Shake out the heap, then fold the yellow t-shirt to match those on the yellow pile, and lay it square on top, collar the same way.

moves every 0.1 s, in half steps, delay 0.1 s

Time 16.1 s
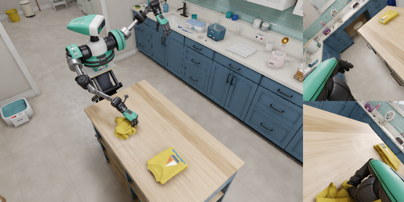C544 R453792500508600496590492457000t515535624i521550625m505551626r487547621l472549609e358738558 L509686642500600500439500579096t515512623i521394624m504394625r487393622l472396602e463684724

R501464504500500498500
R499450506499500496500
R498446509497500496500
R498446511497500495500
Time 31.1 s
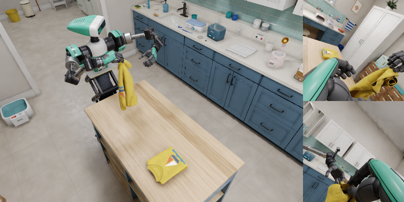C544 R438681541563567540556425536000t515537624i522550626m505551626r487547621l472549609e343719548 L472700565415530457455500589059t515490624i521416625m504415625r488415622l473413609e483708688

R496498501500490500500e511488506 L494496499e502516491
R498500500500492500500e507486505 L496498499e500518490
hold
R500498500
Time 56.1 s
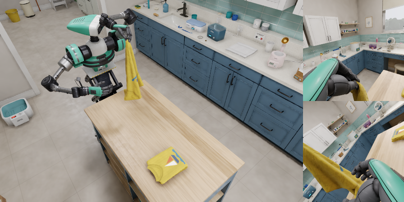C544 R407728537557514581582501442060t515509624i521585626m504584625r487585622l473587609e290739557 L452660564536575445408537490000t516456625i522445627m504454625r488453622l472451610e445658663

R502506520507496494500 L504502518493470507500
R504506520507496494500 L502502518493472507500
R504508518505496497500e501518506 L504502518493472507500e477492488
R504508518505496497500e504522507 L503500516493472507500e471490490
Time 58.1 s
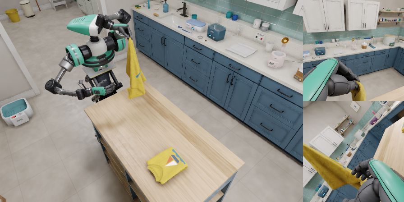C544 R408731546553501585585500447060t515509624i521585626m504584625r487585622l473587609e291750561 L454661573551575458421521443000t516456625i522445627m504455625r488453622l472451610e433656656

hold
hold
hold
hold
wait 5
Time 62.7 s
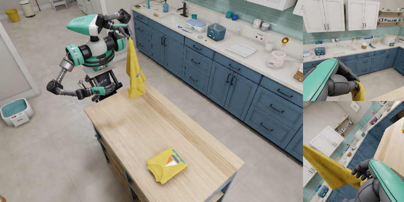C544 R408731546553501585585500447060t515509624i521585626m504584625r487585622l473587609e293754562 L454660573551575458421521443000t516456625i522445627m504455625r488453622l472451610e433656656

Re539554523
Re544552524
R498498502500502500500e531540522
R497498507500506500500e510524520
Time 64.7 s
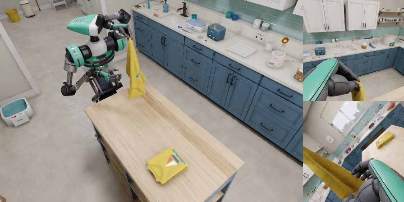C544 R424728571593503537537501407060t515509624i521585626m504584625r487585622l473587609e305782585 L454661573551575458421521443000t516456625i522445627m504455625r488453622l472451610e433656656

hold
hold
hold
hold
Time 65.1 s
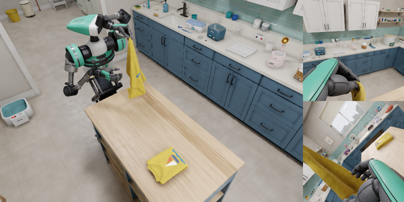C544 R424727572593503535535500406060t515509624i521585626m504584625r487585622l473587609e307783586 L454660573551575458421521443000t516456625i522445627m504455625r488453622l472451610e433656656

hold
hold
hold
hold
hold
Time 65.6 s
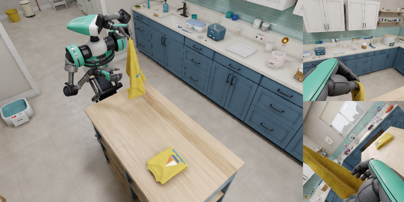C544 R425727572593504535535500406060t515509624i521585626m504584625r487585622l473587609e307783586 L454660573551575458421521443000t516456625i522445627m504455625r488453622l472451610e433656656

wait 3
R510498508500498500500t500501500r500496500l500496500
R522498516500494500500t501514499i500494500m500497500
R531498522500492500500t500503500i500498500m500498500r500498500l500498500
R538496525500492500500t500509500i500495500m500497500r500499500
R542496526500492500500t499496500i500499500m500498500
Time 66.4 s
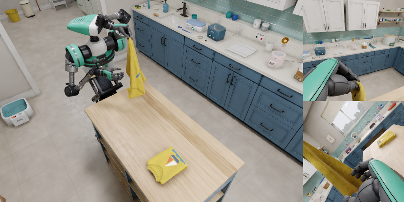C544 R428727574592504538538500408050t516517624i521581626m504583625r487582622l473583609e311783586 L454660573551575458421521443000t516456625i522445627m504455625r488453622l472451610e433656656

R544498524500494500500t500497500e541500492
R538498517500494500500e535498491
R531498510e529498492
R517498505e518498496
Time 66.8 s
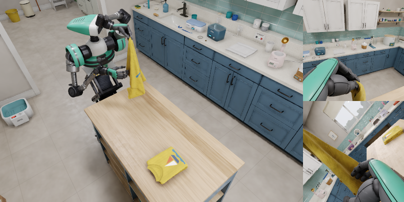C544 R437727579590504543543500410051t515514624i521580626m504581625r487581622l473583609e320783584 L454660573551575458421521443000t516456625i522445627m504455625r488453622l472451610e433656656

Re506500499
hold
hold
hold
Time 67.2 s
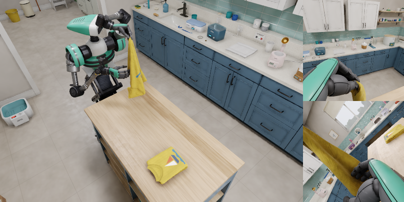C544 R439727580590504544544500410051t515514624i521580626m504581625r487581622l473583609e322783584 L454661573551575458421521443000t516456625i522445627m504455625r488453622l472451610e433656656

Rt500501500i500499500m500499500r500499500l500498500
Rt500505500i500495500m500495500r500495500l500494500
hold
Rt500504500i500495500m500495500r500495500l500495500
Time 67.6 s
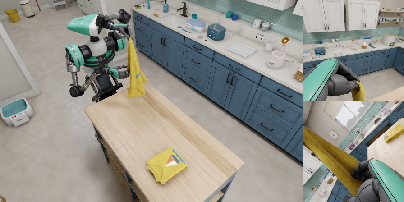C544 R439727580590504544544500410048t515515624i521578626m504579625r487579622l473581609e322783584 L454661573551575458421521443000t516456625i522445627m504455625r488453622l472451610e433656656

Rt500504500i500494500m500495500r500495500l500494500
Ri500494500m500495500r500495500
Rt500503500i500494500m500495500r500495500l500495500
Rt500504500i500494500m500495500r500495500l500495500
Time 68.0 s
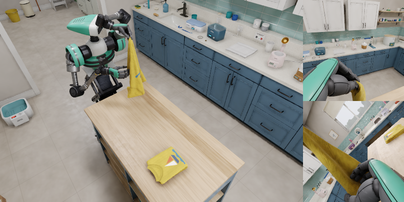C544 R439727580590504544544500410036t515520624i521571626m504572625r487573622l473573609e322783584 L454660573551575458421521443000t516456625i522445627m504455625r488453622l472451610e433656656

Ri500494500m500495500r500495500l500495500
Rt500504500i500494500m500495500r500495500l500495500
Rt500504500i500494500m500495500r500495500l500495500
Rt500504500i500494500m500495500r500495500l500495500
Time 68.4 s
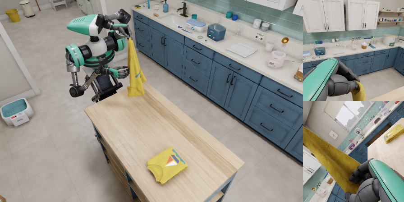C544 R439727580590504544544500410025t515524624i521563626m504566625r487566622l472567609e322783584 L454660573551575458421521443000t516456625i522445627m504455625r488453622l472451610e433656656

Rt500504500i500494500m500495500r500495500l500495500
Rt499504500i500494500m500495500r500495500l500495500
Rt499505500i500493499m500495500r500495500l500495500
Rt500505500i500493499m500495500r500495500l500495500
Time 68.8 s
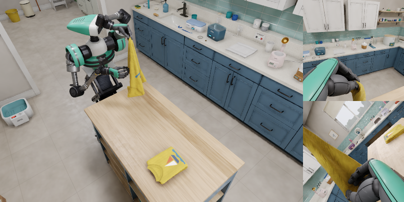C544 R439727580590504544544500410013t515529624i521556626m504559625r487560622l472560609e322783584 L454660573551575458421521443000t516456625i522445627m504455625r488453622l472451610e433656656

Rt500505500i500494499m500495500r500495500l500495500
Rt500505500i500496499m500495500r500494500l500495500
Rt500505500i500497499m500495500r500494500l500495500
Rt500505500m500495500r500494500l500495500
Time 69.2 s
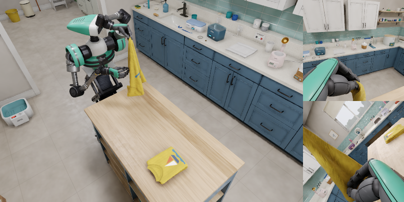C544 R439727580590504544544500410000t515535624i521548625m504553625r487553622l472554609e322783584 L454660573551575458421521443000t516456625i522445627m504455625r488453622l472451610e433656656

Rt500506500m500495500
Rt500506500
Rt500507499
Rt500508499
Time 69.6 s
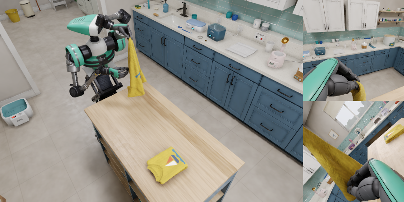C544 R439727580590504544544500410000t515539625i521549625m504548626r487547622l472549609e322783584 L454660573551575458421521443000t516456625i522445627m504455625r488453622l472451610e433656656

Rt501510496i499496498m500497498
Rt504528487i498486494m501492495
Rt506543474i497476488m501487492
Rt508546469i497472485m501486492
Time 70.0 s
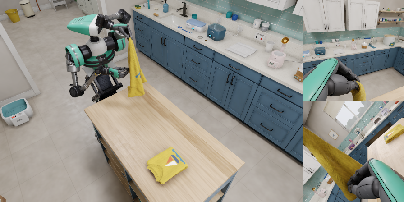C544 R439727580590504544544500410000t515543624i521551626m504547625r487547622l472549609e322783584 L454660573551575458421521443000t516456625i522445627m504455625r488453622l472451610e433656656

R500500500500498500500t508543471i497472485
R492500491498496502500t505527483i498488494m500497496r500508501l498507501 L498500502
R482500481498494502500t502494499i500508500m499515500r499517501l498519502 L497500505
R469500468497492505500t501470502i500521500m500528500r499526500l499526501 L495498505e496494509
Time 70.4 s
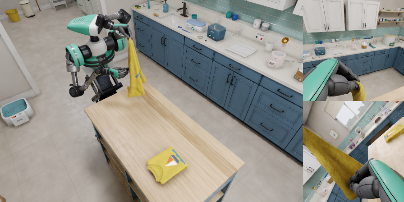C544 R438727579589504545545500411000t514548623i522552626m504548625r487549622l472551609e321783583 L454661573551575458421521443000t516456625i522445627m504455625r488453622l472451610e433656656

R461500459495490507500t500466503i500522500m500529502r500523499l502524499 L493498507e494492509
R455500452492486512500t500475502i500520500m500517500r501514499 L490498510e497494513
R455504448491484514500m500506499r501507499 L490500512500502502500e500496512
R455504448488482519500i500504499l501502499 L491500514502504502500e501494516
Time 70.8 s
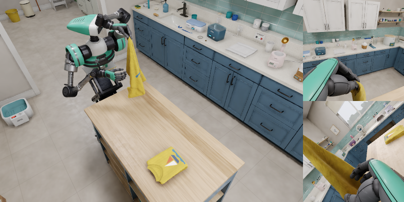C544 R431727572586510551551500414044t515517625i521575626m504578626r487577622l472580610e309775574 L453661575551575457421521443000t516456625i522445627m504455625r488453622l472451610e433655658

R459506447482482524500e444428456 L491500514502504502500e501494516
R461508451479482525500e460436465 L489500517e501494516
R464514456479482525500 L489502517500502502500e501496516
R469516459481482526500 L489502517502504502500
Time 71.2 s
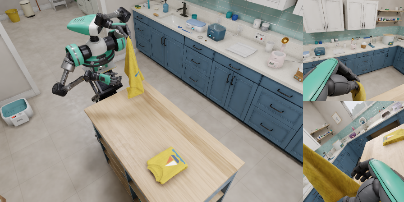C544 R422729561576529558561498421050t515514625i521579625m504579625r487580621l473582609e298760564 L451661578549576457419521445000t516456625i522445627m504455625r488453622l472451610e433654661

R472518461481482526500 L489500515
R476518464479482525500 L491500514502502502500
R479520468479482525500 L491502514502502502500
R480522471476484523500 L489504517502504502500
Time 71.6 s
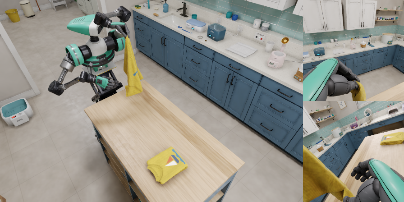C544 R416734553561550561571499430050t515514625i521579625m504579625r487580621l473582609e296753559 L448661581547577457418521447000t516456625i522445627m504454625r488453622l472451610e434653664

R480522473474486522500 L489504517500504502500
R483524475471488520500 L491504514502504502500e502494518
R483524475471488520500 L491504514502504502500e499494516
R483528477471488520500 L491506514502506502500
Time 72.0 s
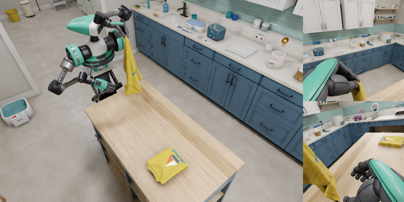C544 R411739547546569556578499438050t515514625i521579625m504579625r487580621l473582609e298749557 L446662583545578456416521450000t516456625i522445627m504454625r488453622l472451610e434652667

R485528479471488520500 L491508514502506502500
R488530480470488521500 L490506512502504502500
R490532482471488520500 L490508512502504502500
R491532486473488520500 L492508512502504502500
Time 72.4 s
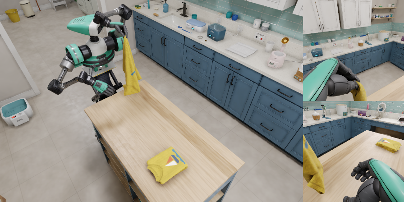C544 R408746542530585543584498445050t515514625i521579625m504579625r487580621l473582609e300746555 L444664586543579456414521453000t516456625i522445627m504454625r488453622l472451610e436652670

R494530489475490517500 L492508512502504502500
R496526491479492515500 L494508509502504502500
R497522495484492511500 L493506507
R499516496487494509500 L497504507
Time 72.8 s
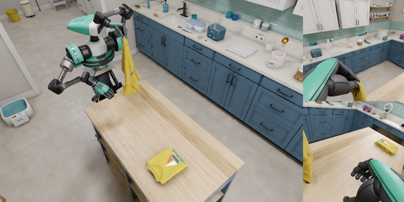C544 R406753539517594529587499452050t515514625i521579625m504579625r487580621l473582609e302745554 L442666588541580456413521456000t516456625i522445627m504454625r488453622l472451610e437652672

R500512498491496506500 L497504505502502500500
R500506498495498503500 L498502502
hold
hold
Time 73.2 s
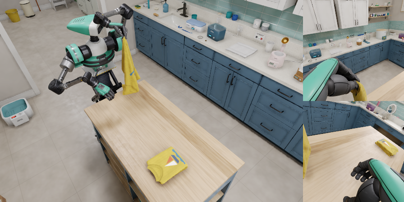C544 R405755538511597523589500454050t515514625i521579625m504579625r487580621l473582609e302745553 L442667589541580456412521458000t516456625i522445627m504454625r488453622l472451610e438652673

hold
hold
L502506500
L504516499
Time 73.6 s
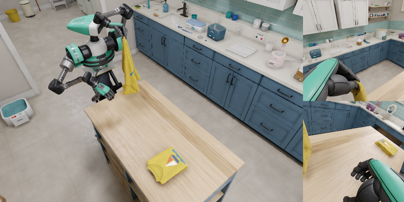C544 R405755538511597523589500455050t515514625i521579625m504579625r487580621l473582609e303744553 L442667589541580456412521457000t516456625i522445627m504454625r488453622l472451610e438652673

L505526497
L507532494
L511538494e510504500
L513546491e512506498
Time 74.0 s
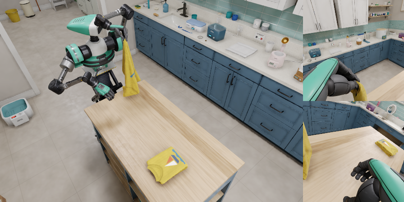C544 R405755538512597523589500454050t515514625i521579625m504579625r487580621l473582609e302744553 L443672588541580456412521458000t516456625i522445627m504454625r488453622l472451610e439653672

L514554489e515510493
L517562484e518512486
L520566478498500500500e519514484
L523572471496502501500e523516481
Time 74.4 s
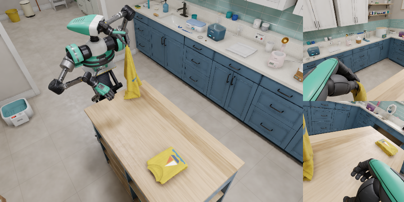C544 R405755538511597523589500454050t515514625i521579625m504579625r487580621l473582609e302745553 L446683586541580456412521458000t516456625i522445627m504454625r488453622l472451610e442655671

L526574466496504501500e524520477
L531574463496504501500e523520475
L534574458496504503500e521522471
L534574456494504501500
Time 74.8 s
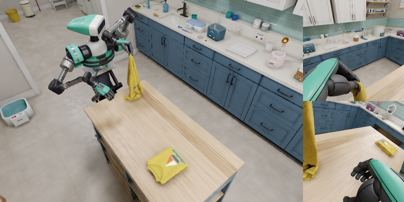C544 R405755538512597523589500454050t515514625i521579625m504579625r487580621l473582609e302744553 L451698579539579453411520459000t516456625i522445627m504454625r488453622l472451610e447658666

L533572454494506501500
L535570454496506501500
L537570454496508501500
R500500502 L535570454494510501500e517528474
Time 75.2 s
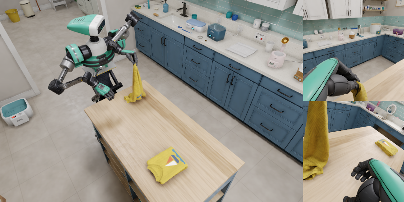C544 R405755538512597523589500454050t515514625i521579625m504579625r487580621l473582609e302745553 L458713570537578450409518462000t516455625i522445627m504454625r488453622l472451610e451664660

L535568454492512502500e528538476
L537568452494514501500e539554474
L539568451494514501500e550570473
L539566449494514501500e546574474
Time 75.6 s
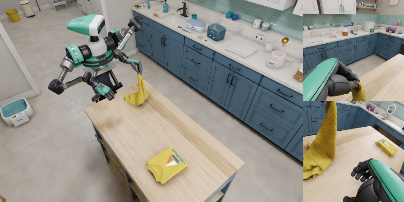C544 R405755538512597523589500454050t515514625i521579625m504579625r487580621l473582609e302745553 L466727560532576444406516468000t516455625i522445627m504454625r488453622l472451610e457672654

L537564450492512502500e539570480
L537564450494514499500e532572479
L537564450498520498500e529570484
L538562447504526497500e520554490
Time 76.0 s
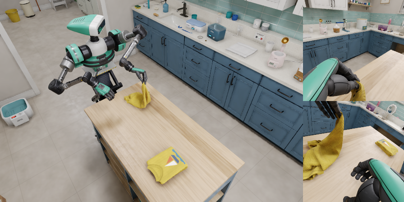C544 R406756538511597523589500454050t515514625i521579625m504579625r487580621l473582609e302745553 L473742549526575439404514477000t516455625i522445627m504454625r488453622l472451610e465687649

L538564447507530494500e512544489
L536564448507532494500e516556489
L534560448507532494500e512556489
L535556450507530494500
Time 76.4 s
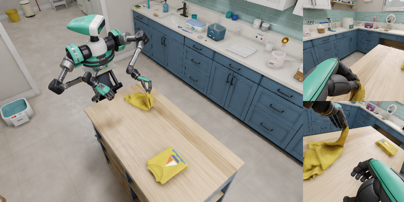C544 R405755538512597523589500454050t515514625i521579625m504579625r487580621l473582609e302745553 L480755538516577438402518497000t516455625i522445627m504454625r488453622l472451610e468698646

L532548455507530493500
L528542459509530492500
L526534466508530488500
L522530469507528484500
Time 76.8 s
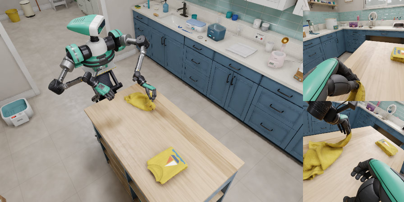C544 R406755538511597523589500454050t515514625i521579625m504579625r487580621l473582609e303745553 L486767529506580441404521519000t516455625i522445627m504454625r488453622l472451610e469707643

L519526472507526482500
L517522474507524482500e488516482
L516518478507522484500e489512484
L512514481505520487500e492514489
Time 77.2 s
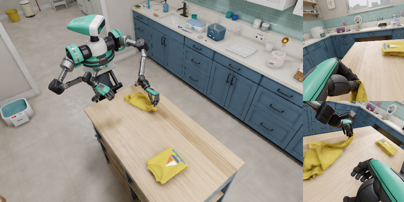C544 R406755538511597523589500454050t515514625i521579625m504579625r487580621l473582609e303745553 L490773524504583445412530538000t516455625i522445627m504454625r488453622l472451610e467711640

L509512486505516487500e497522495
L508508490504514489500
L507504493504514491500
L505504495503512493500
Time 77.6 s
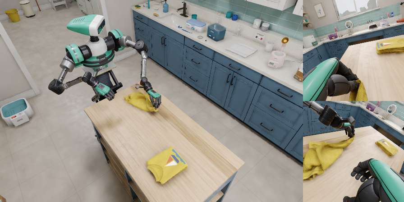C544 R406756538511597523589500454050t515514625i521579625m504579625r487580621l473582609e302745553 L492776520505585448421535550000t516455625i522445627m504454625r488453622l472451610e466715638

L501502496503508493500
L502500498501506496500
hold
hold
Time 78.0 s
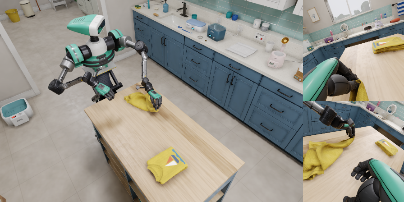C544 R405755538512597523589500454050t515514625i521579625m504579625r487580621l473582609e302745553 L493777519505586449426537556000t516455625i522445627m504453625r488453622l472451610e465715637

hold
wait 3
L505498505500506498500
L513494512501512496500
L522490520501520494500
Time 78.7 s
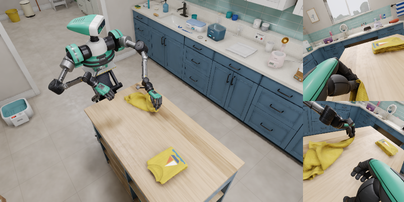C544 R405755538512597523589500454050t515514625i521579625m504579625r487580621l473582609e302745553 L493777520505586449427538557000t516455625i522445627m504453625r488453622l472451610e466715638

L530486527501526494500e528494537
L537486531503530493500e526490536
L539484531502534491500e518482527
L539482531500534490500e507468515
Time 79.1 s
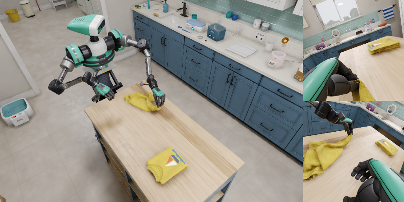C544 R406755538512597523589500454050t515514625i521579625m504579625r487580621l473582609e302745553 L499775525500587450439540569000t516455625i522445627m504453625r488453622l472451610e471714644

L539482533500534490500e501466504
L539482533500534492500
L539482533500534492500
L539482533502534491500e502508502
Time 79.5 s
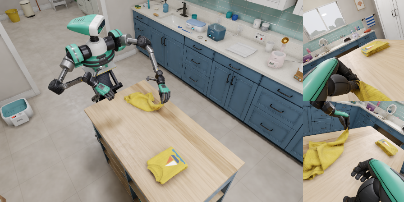C544 R405756538511597523589500454050t515514625i521579625m504579625r487580621l473582609e302745553 L507771532494587451460543581000t516455625i522445627m504453625r488453622l472451610e471708646

L539484533502534491500e504526499
L537486531502534491500e498538492
L532484528500530492500e497544484
L525488521501524494500e488552482
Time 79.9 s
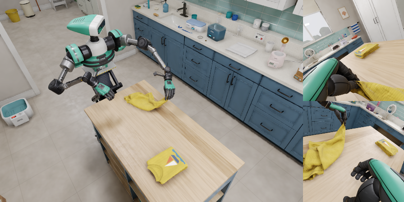C544 R406755538512597523589500454050t515514625i521579625m504579625r487580621l473582609e302745553 L514768538488588455483543589000t516455625i522445627m504453625r488453622l472451610e472712646

L518494517501516496500
L508498511
hold
hold
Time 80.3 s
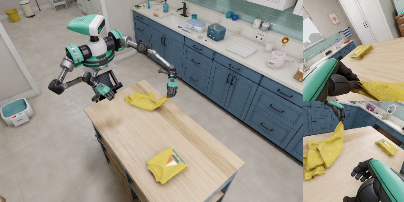C544 R405755538512597523589500454050t515514625i521579625m504579625r487580621l473582609e302745553 L518767542485589458495542591000t516454625i522445627m504453625r488453622l472451610e470720643

hold
hold
L498502500t507453469i496531484m502513492r500499500l500499500
L496506501t504472485i498517493m501501497r499490501l497491502
L496510501502498500500t500505498i499490500m500480501r499477502l497477502
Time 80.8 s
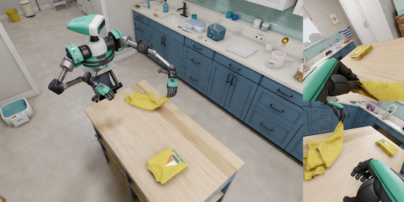C544 R405756538511597523589500454050t515514625i521579625m504579625r487580621l473582609e302745553 L518767542485589458495542591000t516454625i522445627m504453625r488453622l472451609e470720643

L494514501504496499500t499533500i498476499m500469502r500468500l500470500
L492516502504496499500t499538500i499472498m500469499r501478499
L490516500504496497500t499530500i498481498m501482498l502488498e511492516
L492516500t500510499i499494499m500494499r500495499l502493498
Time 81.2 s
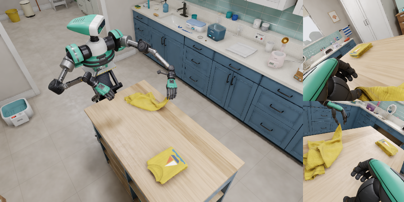C544 R406755538511597523589500454050t515514625i521579625m504579625r487580621l473582609e302745553 L517770542486590459494541591040t515479625i522424626m504423626r487422623l471422611e471718645

L492514502502496498500
L492518502504496499500
L494514501504496499500
L494512499e504504507
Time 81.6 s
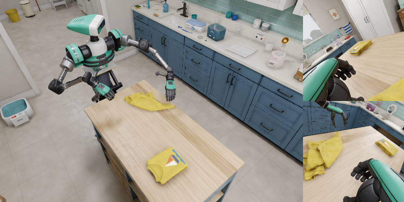C544 R406755538511597523589500454050t515514625i521579625m504579625r487580621l473582609e302744553 L516773543489591460492539592057t515489624i521418625m504417625r487418622l472415609e473717648

L496508501502498498500e508504509
hold
hold
hold
